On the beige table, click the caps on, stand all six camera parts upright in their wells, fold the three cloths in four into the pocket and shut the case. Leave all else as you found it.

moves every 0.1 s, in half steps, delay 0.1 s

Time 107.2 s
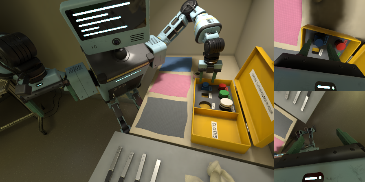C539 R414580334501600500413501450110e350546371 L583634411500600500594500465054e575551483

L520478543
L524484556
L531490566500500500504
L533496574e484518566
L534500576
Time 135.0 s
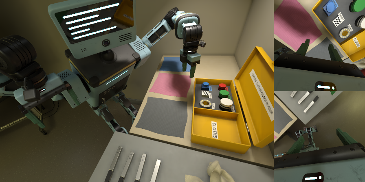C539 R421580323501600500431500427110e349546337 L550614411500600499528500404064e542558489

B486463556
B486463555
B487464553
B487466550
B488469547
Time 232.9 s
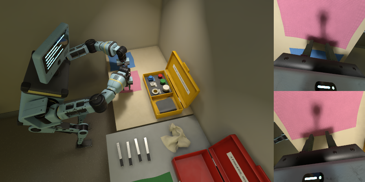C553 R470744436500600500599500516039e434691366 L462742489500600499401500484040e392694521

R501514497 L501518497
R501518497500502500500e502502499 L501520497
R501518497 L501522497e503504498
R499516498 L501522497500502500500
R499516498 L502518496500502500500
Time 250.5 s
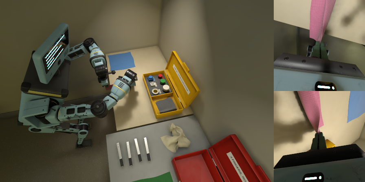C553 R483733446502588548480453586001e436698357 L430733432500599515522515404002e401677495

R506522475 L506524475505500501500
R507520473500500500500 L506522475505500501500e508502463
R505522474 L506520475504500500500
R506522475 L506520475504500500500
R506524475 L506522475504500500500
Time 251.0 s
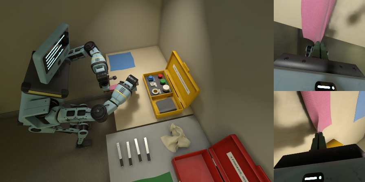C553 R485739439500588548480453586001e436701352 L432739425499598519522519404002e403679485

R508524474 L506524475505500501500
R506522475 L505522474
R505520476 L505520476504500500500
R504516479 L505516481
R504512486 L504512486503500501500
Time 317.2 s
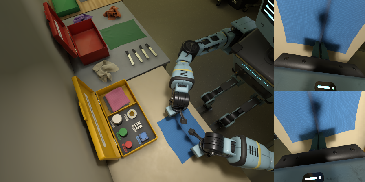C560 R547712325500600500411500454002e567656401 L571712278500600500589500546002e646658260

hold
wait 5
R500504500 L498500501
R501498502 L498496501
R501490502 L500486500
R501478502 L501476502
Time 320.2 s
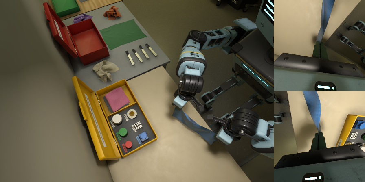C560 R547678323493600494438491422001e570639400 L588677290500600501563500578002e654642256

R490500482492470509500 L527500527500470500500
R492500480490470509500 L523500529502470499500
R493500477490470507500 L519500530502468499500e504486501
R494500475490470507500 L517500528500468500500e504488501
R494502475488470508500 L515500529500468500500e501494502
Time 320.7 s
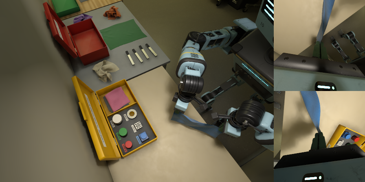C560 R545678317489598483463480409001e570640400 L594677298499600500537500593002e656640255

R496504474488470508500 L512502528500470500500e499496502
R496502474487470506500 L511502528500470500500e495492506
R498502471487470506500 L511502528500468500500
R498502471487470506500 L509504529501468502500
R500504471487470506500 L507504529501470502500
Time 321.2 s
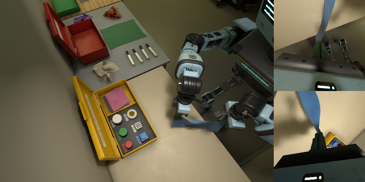C560 R545679309491595469492468405001e569643400 L597678306499600500508500600002e655638256

R503504470487470504500e500510494 L504504528498468501500e495500504
R505506469488470502500e503510489 L500504529498468499500e486490515
R505508469490470501500 L498506528498468499500e484486517
R507508469490470501500 L496506528496468501500e485482519
R509508468490470501500 L495508526496470501500e484490517
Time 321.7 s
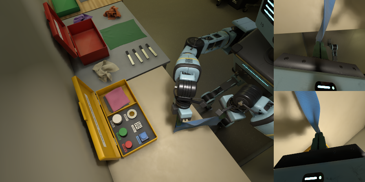C560 R546680301500591458520459411001e570647396 L597679314499600497477502597002e651635260

R508506472490470501500 L495506525496470501500e481492520
R506506477492476500500 L498506520498474501500
R504504480494482500500 L499506517498480501500
R504504486496486499500 L500504513498486501500
R503502491496490501500 L498502509498492501500
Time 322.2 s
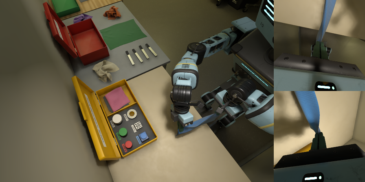C560 R548682295509588453538454420001e573650390 L596681319499600495457505590002e648634264

R501502496498496501500 L499500502500496500500
hold
L500500500
hold
hold
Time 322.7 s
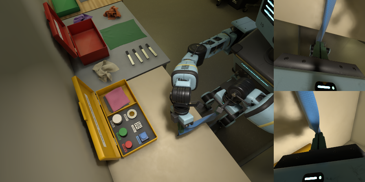C560 R548682294510588453539453421001e574650389 L596681320499600495456505589002e647634265

hold
hold
hold
hold
hold
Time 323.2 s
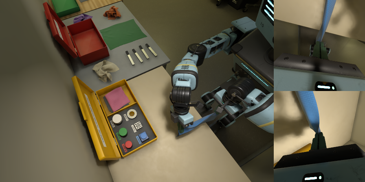C560 R548682294510588453539453421001e574650389 L596681320499600495456505590002e647634265

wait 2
R499502504 L499502502
R496504507 L496504507
R493508512 L493508512498500499500
R491510517 L491512517
R488514522 L488514522498500499500
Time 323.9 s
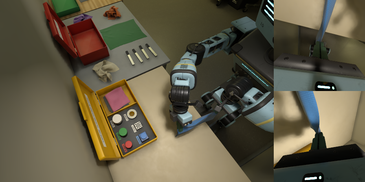C560 R547683297510588453539453421001e572651392 L595683322500600493456506590002e645634267

R485516525 L485516525
R485518527 L485518527498500499500
R487518527 L485518527
R487518527 L487518525496500499500
R487518525 L487518525
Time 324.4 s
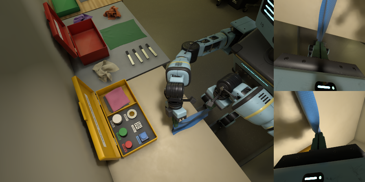C560 R543688304510588453539453421001e567655400 L591687329501600491456509589002e638636274

R487520525 L487520525498500499500e480500529
R488522522e490506524 L488522522496500499500
R488524522 L488522522496500499500
R489522524 L488522522495500497500
R489524524 L486524523
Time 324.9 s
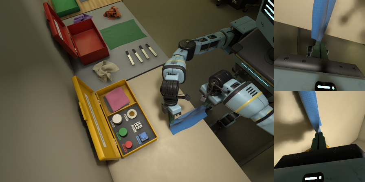C560 R540694310510588453539453421001e565658407 L587693336503599487456513589002e633637282

R486522523 L486522523496498499500
R488522522502498499500 L488522522496498499500
R489522524 L489522524495500497500
R488522522 L488522522
R486522523 L488522522496500499500
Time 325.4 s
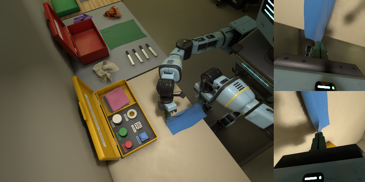C560 R536700317511588454540453421001e563662412 L584700342505598483456517588002e628640290

R488522522499500498500 L488522522496500499500
R489524524 L489522524495500497500
R487524525 L488522522495500497500
R488522522 L488522522
R489520520 L489520520498500499500
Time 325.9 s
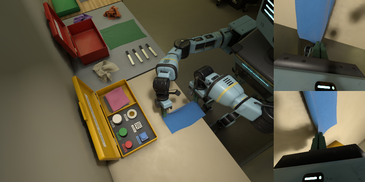C560 R532707323511588453539453421001e562666418 L580706349507598479456521587002e624644299

R493516517 L491516517496500499500
R493512512 L493512512
R496508507 L496508507
R499504502 L497504503499500498500
L498500501
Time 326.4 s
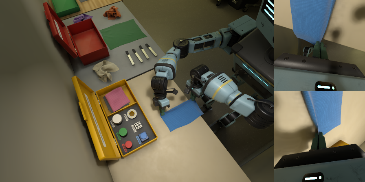C560 R531710326511588453539453421001e562668420 L579709352508597477457524587002e622646304

hold
hold
R500498500500500500515 L500500500500500500514
R498498501502500499508 L500498500500500500508
R499498502 L501498502
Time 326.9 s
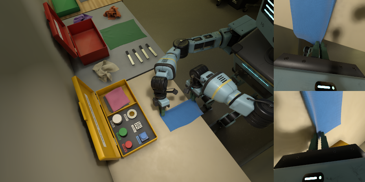C560 R531709326512588454539453421011e562668419 L579709352508597477457524587011e622646304

R499498502501500502500 L499498502
R499498504502500501504 L497498503500500500504
R499498504502500501505 L497496505500500500505
R497498505502500501500e498488501 L497496505
R495496506505500503500 L498496507
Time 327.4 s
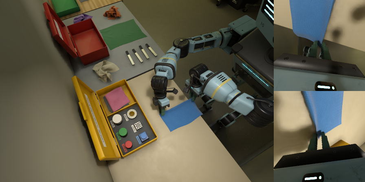C560 R531709327511589456540455420014e562666420 L578708353508597477457524587015e622646305

R494492508505500503500 L497496509502500501500e497512503
R495494510507500502507 L493494511503500503507e497512503
R493490512509500503500 L493490511505500503500e498508501
R495484512510500505504 L493484512506500505505e500498500
R497478509512500507500 L497478509508502506500e503490491
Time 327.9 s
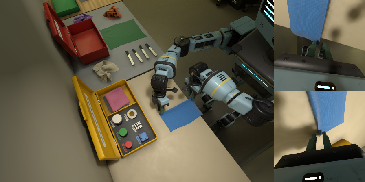C560 R529706330507592462541463417025e562663419 L577705356506598481456520588027e621647305

R498470507514502506500 L499474504509504510504
R503468510516506504500 L501474498505506511500
R504468513516512504505 L505478494502512512504
R506466521515518502500 L507484494498518513500
R510468526514524498500 L509488489493522512504
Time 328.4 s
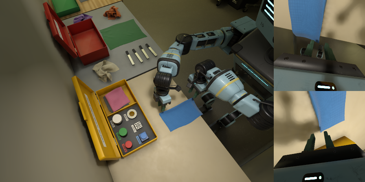C560 R529698334501597475534476409030e562655417 L577699355493598484463512592035e624643299

R511470530511528497500 L511492486489526514500
R512470532511530497505 L512496486488526514504
R510470533513530496500 L512496486487528512500
R512470532513530494500 L512496486487528512504
R512472532511530495500e502472512 L511496486488528514500e513478481
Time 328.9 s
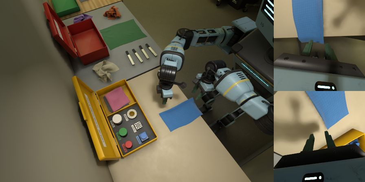C560 R532689342499599487506487401035e562649421 L581697351476594477486520597047e626639294

R512472532511530497504 L511496486488526514504
R512470534513530496500 L511494488488526514500
R514472533513530496500 L511496488487528512500
R512472534510530497500 L511498488484526511500
R516474539507530496500 L509500489483524512503
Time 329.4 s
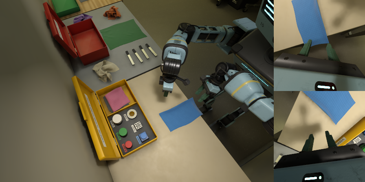C560 R535682352499600497477497403039e563643425 L584696348458587474508532595051e630634290

R518476545505528496500 L508502491480524510500
R518478547504528499500 L508506493478522509500
R519478551504528499500 L507508496475520507500
R521478550502526499500e505486551 L505508496475520506504
R522480552500526500500e506486555 L505508496475520506500e499482523
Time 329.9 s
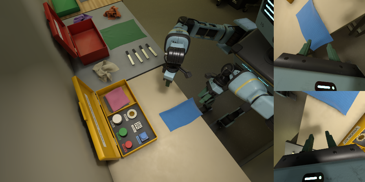C560 R541675365500600500452500412039e563640437 L585698346445577467523552582058e630631292

R522480552500528500500 L505508496475520507500
R522480552501528498500 L508508498475520507500
R519482549501524498500 L508508498475518506500
R511488530500516500500 L503504497485510505500e492514507
L500502500496504501504e489540484
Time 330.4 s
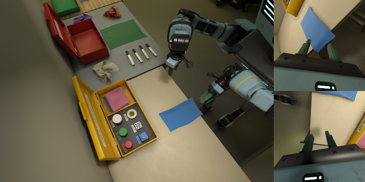C560 R546670377500600500433499426039e565638450 L587700346434565462531570565058e628629297

L499502498e489552478
R499502498 L499502498500500500500e490556480
R501500502 L500500500498500501500e491552484
R508492519500508500500 L502502499490506503500e495518497
R518486540500520500500 L504506499481514506500
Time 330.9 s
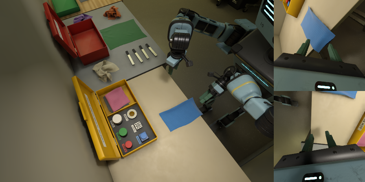C560 R546670379500600500431500428039e565638451 L587700345433564462533571562062e626641293

R526482553500528500500 L504510499475518507500
R527484555500530500500 L504514499475516506503
R529488556501532498500 L504518499476514505500
R534492557501532498500e522496552 L502520499476512505500
R536492556502532499500 L500520500476510505495e489512533
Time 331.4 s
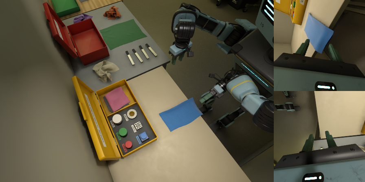C560 R554666394500600500413500450039e570638466 L588704345424550459535585539065e624640300

R538494557500532500500 L500520500477508507500e487526521
R534494550500530500500 L500522500479508506500e487536512
R528494544501526498500 L500520500482508503500e492530509
R522494531501518498500 L500510500486506502500e495516510
R515498521500512500500 L502508499492504502500e497518505
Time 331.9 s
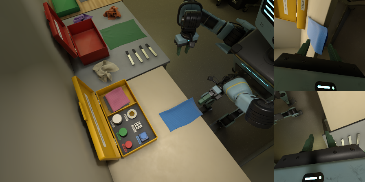C560 R562665407500600500403500474039e576639478 L588709345419539456534592520060e622646304

R508500512500506500500 L500506500496502501500e498514501
hold
hold
hold
L499504498
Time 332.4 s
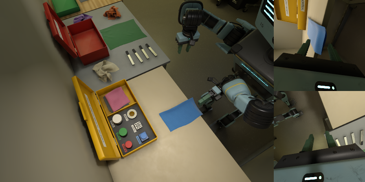C560 R563665408500600500403500477039e577640479 L588710345418538456533593518060e621648304

L496512495
L493516490
L488518487500500500503
L479512487
L473506485500500500492
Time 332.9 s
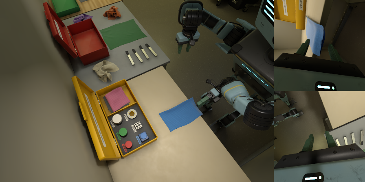C560 R563665408500600500403500476039e577640479 L585714343418538456533593518063e622650303

L472502483
L475500485500500500493
L483494491
L490492495500500500493
L498490499
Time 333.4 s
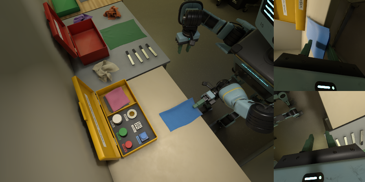C560 R563665408500600500403500476039e577640479 L579713339418538456533593518041e623648299

L502488501500500500492
L505490503
L505492503500500500492e501488502
L505490503
L506490505500500500493
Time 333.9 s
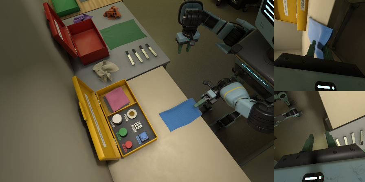C560 R563665408500600500403500476039e577640479 L580710340418538456533593518025e623646300

L506492505
L505494503500500500493
L504498501
L504502501500500500496
L504504501
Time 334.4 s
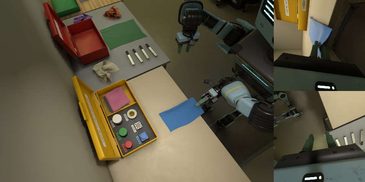C560 R563665408500600500403500476039e577640479 L582709340418538456533593518004e623646300

L503504503500500500495
L503504503
L502504501
hold
L500502500
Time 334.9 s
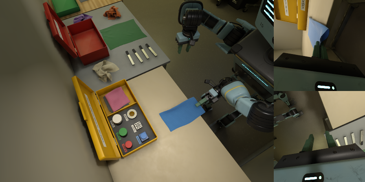C560 R563665408500600500403500476039e577640479 L582710341418538456533593518002e623646300

hold
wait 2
L500496500501500498500
L498492499
L494486495504500493500
L492482494505500490500
